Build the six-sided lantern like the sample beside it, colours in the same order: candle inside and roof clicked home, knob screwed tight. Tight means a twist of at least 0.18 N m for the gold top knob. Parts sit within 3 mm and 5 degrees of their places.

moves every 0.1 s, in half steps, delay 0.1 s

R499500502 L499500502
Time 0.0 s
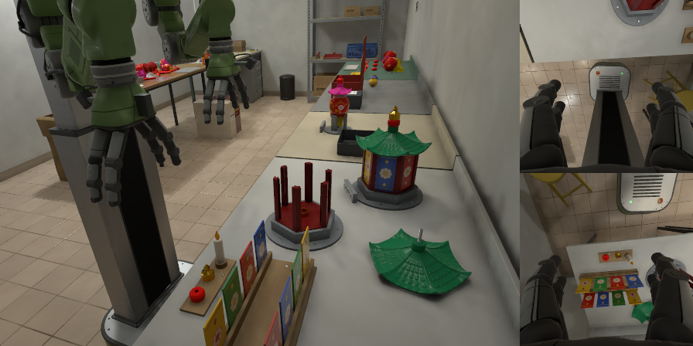C525 R448554371500600500540500592126t518426647i518574647m482574647r482426647e403518428 L476554465500600500460500408126t518574647i518426647m482426647r482574647e437517526

R512504500501488498500t500506500i500494500m500494500r500506500 L511498502500492500500
R534510498504468498500t500512500i500489500m500489500r500511500e515496484 L527496503498478499500
R556518497504452498500t500511500i500489500m500489500r500511500e525494476 L552498507498460499500
R571522500505440496500t500509499i500490499m500490499r500511499e531494473 L575506512498446499500
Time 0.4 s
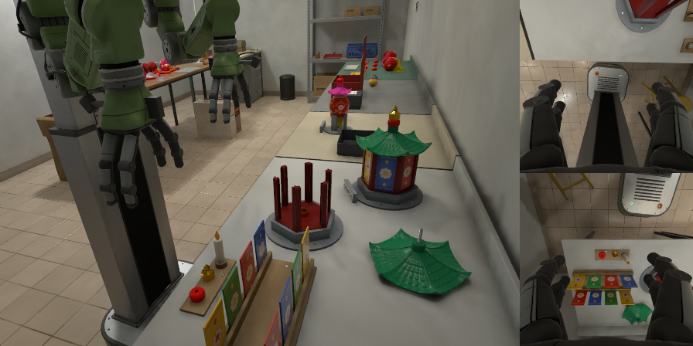C525 R457557371501600503515497599109t518438647i518562647m482562647r482438647e406518424 L484554466500600499481499402126t518574647i518426647m482426647r482574647e439517523

R574524506506434494500t500506500i500489500m500489500r500511500e532494475 L589510516496436500500e528510475
R571522514505432492500t500505500i500489500m500489500r500511500e531494481 L595510522494430498500e531504477
R563522523504432490500t500506500i500488500m500488500r500512500e525500487 L593510528497428498500e534502479
R557524534504432490500t500507500i500489500m500489500r500511500e512502496 L593512533497428498500e541508481
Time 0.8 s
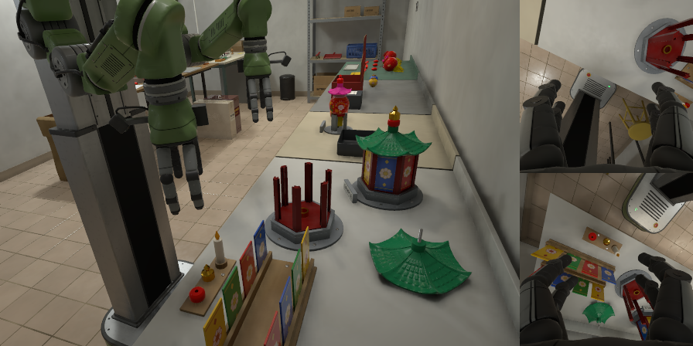C525 R470562374502600508471493595091t518444647i518551647m482551647r482449647e413516420 L503556470501600497525497403126t518574647i518426647m482426647r482574647e446519518

R547522542503434488500t500508500i500489500m500489500r500511500 L591512536494430498500
R541522547503434488500t500508500i500488500m500488500r500512500 L591514539494430498500
R534522555503434488500t500508500i500488500m500488500r500512500 L588514544496430500500
R526522559503434488500t500509500i500488500m500488500r500512500 L586516547494428501500
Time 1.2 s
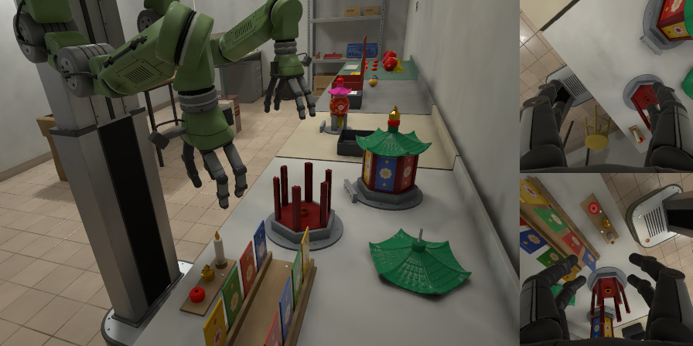C525 R480567384505599512428495569067t518454647i518537647m482537647r482463647e415517421 L522559478502600494571494429126t518574647i518426647m482426647r482574647e456522515

R519518552503442488500t500509500i500489500m500489500r500511500 L583516552494428501500
R511514542504454490500t500511500i500495500m500495500r500505500 L579516559494430501500
R506508528502472494500t500512500i500495500m500495500r500505500 L575516564494430501500
R500504514499488497500t500508500i500499500m500499500r500501500 L572518566494428501500
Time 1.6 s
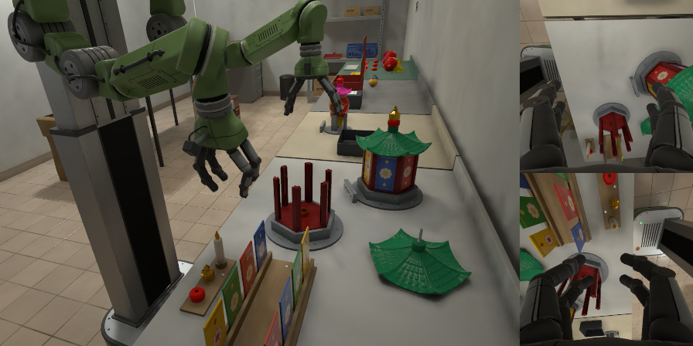C525 R483570393507599516408500540043t518469647i518527647m482527647r482473647e414519424 L542563492504600491598494482126t518574647i518426647m482426647r482574647e467525516

Rt500509498i500482495m500482495r500518495 L567518570493430503500
Rt500502500i500499500m500499500r500501500 L563518573493430503500
Rt500507499i500491498m500491498r500509498 L558518572493432503500
Rt500501501i500507502m500507502r500492502 L553516566495440504500
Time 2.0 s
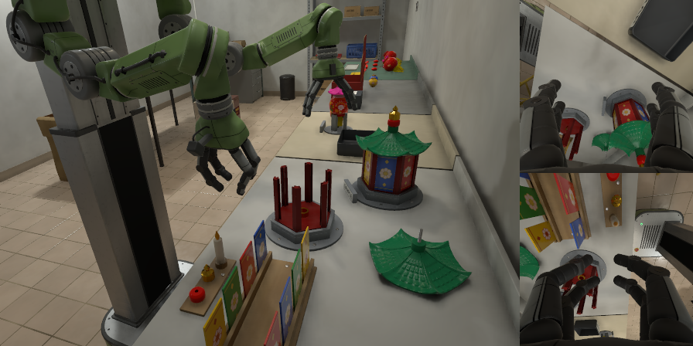C525 R483570393507599515408500540029t518475646i518520645m482520645r482481645e414519424 L556568507506599488594499533126t518574647i518426647m482426647r482574647e477527520

L538512552496456502500
L522512533497476501500
Rt500499500 L511508516498490499500
Rr500499500 L503502507
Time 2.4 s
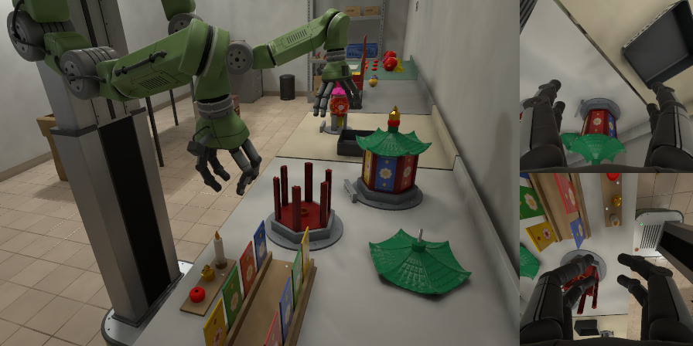C525 R483570393507599515408500540035t518475647i518525647m482525647r482474647e414519424 L561570513506599487588501548126t518574647i518426647m482426647r482574647e482526523

hold
hold
hold
hold
hold
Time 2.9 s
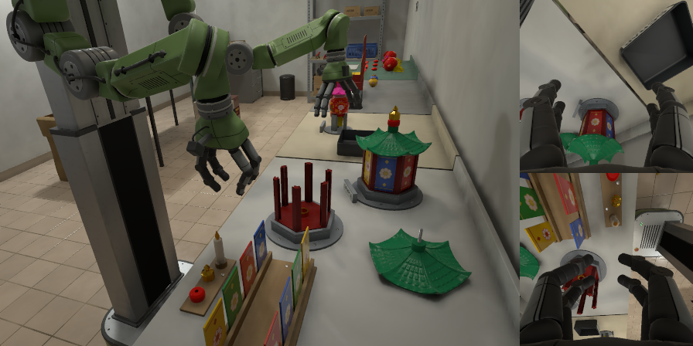C525 R483570393507599515408500540035t518474647i518525647m482525647r482474647e414519424 L561570514507599487588500548126t518574647i518426647m482426647r482574647e482527523

hold
R497498501 L496498500
hold
R497498501
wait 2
B500498501
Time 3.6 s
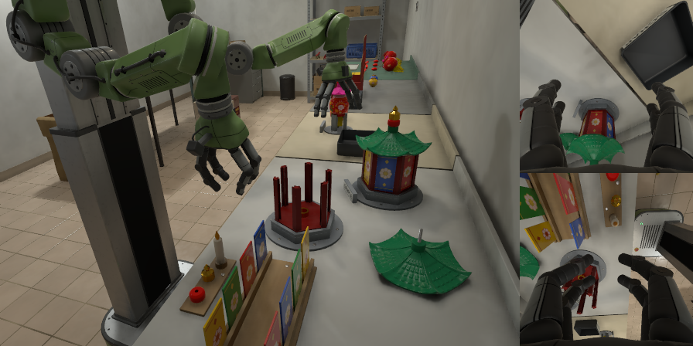C525 R483570393507599515408500540035t518474647i518525647m482525647r482474647e414519424 L561570513507599487588500548126t518574647i518426647m482426647r482574647e481527523

B499490505
B499475513
B499462520
R491502487503500499500 L491492487503500499500 B498456523
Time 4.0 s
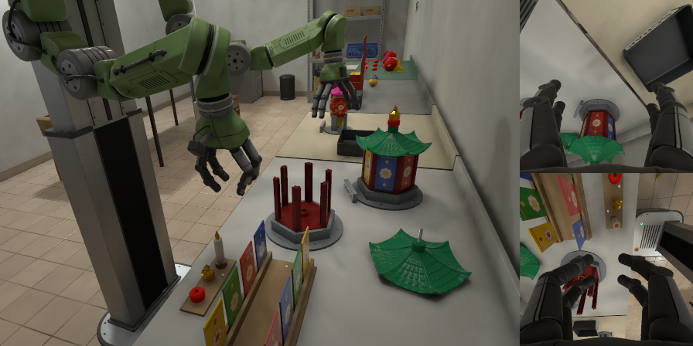C525 R483570389506599515407500536035t518474647i518525647m482525647r482474647e412519416 L556571512507599487586501551126t518574647i518426647m482426647r482574647e476527517

L493492489 B498459521
B499469516
B500486508
hold
